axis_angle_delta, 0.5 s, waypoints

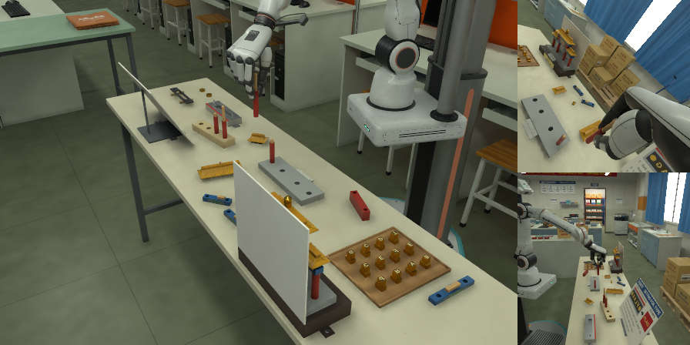R 574 145 241, 2 4 -100, 73 69 4, 2, tips 22 49 176, 23 80 178, 9 64 90, -14 60 80, -31 60 72. Base. Camera 788 1483 781, -14 -84 -52, -98 18 -2

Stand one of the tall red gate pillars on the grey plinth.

position: -5.1 8.8 -6.3; rotation: 0.03 0.11 0.99 5.3; gripper: 0.0; thumb: 0.1 1.2 -0.4; index: 0.2 -1.2 -0.4; middle: 0.0 0.0 0.0; ring: 0.0 0.0 0.0; little: 0.1 0.0 0.0
base: 0.0 0.0 0.0
